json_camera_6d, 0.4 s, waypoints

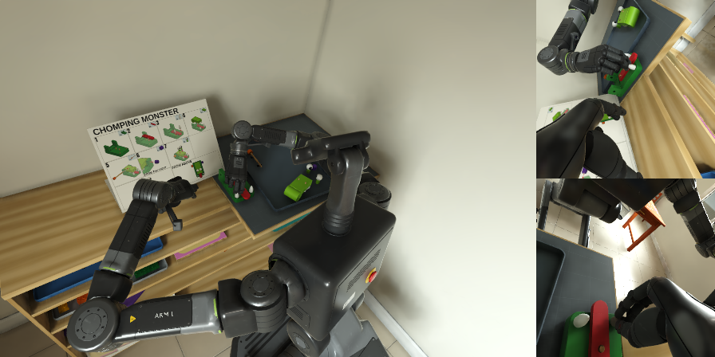R -115 43 1108, -21 74 63, 7 66 -75, 0, tips 17 41 124, 25 55 125, 5 47 123, -10 43 56, -22 42 51. L -295 78 968, -43 37 83, -71 43 -56, 96, tips 15 12 123, 24 -106 124, 6 -106 125, -10 -40 66, -21 -39 60. Base. Camera 1663, 12 -71 -69
{"right": {"position": [-0.115, 0.043, 1.108], "rotation": [0.975, 0.111, 0.193, 0.073, 0.659, -0.749], "gripper": 0.000, "thumb": [0.017, 0.041, 0.124], "index": [0.025, 0.055, 0.125], "middle": [0.005, 0.047, 0.123], "ring": [-0.010, 0.043, 0.056], "little": [-0.022, 0.042, 0.051]}, "left": {"position": [-0.295, 0.078, 0.968], "rotation": [0.559, 0.825, -0.078, -0.710, 0.428, -0.559], "gripper": 0.096, "thumb": [0.015, 0.012, 0.123], "index": [0.024, -0.106, 0.124], "middle": [0.006, -0.106, 0.125], "ring": [-0.010, -0.040, 0.066], "little": [-0.021, -0.039, 0.060]}, "base": [0.000, 0.000, 0.000]}

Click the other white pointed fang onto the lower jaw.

{"right": {"position": [-0.115, 0.045, 1.108], "rotation": [0.975, 0.112, 0.193, 0.073, 0.660, -0.748], "gripper": 0.018, "thumb": [0.016, 0.032, 0.123], "index": [0.025, 0.066, 0.125], "middle": [0.006, 0.066, 0.125], "ring": [-0.010, 0.042, 0.060], "little": [-0.022, 0.041, 0.054]}, "left": {"position": [-0.296, 0.078, 0.968], "rotation": [0.559, 0.826, -0.079, -0.710, 0.427, -0.560], "gripper": 0.096, "thumb": [0.015, 0.012, 0.123], "index": [0.024, -0.105, 0.125], "middle": [0.006, -0.106, 0.125], "ring": [-0.010, -0.040, 0.066], "little": [-0.021, -0.039, 0.060]}, "base": [0.000, -0.001, 0.000]}
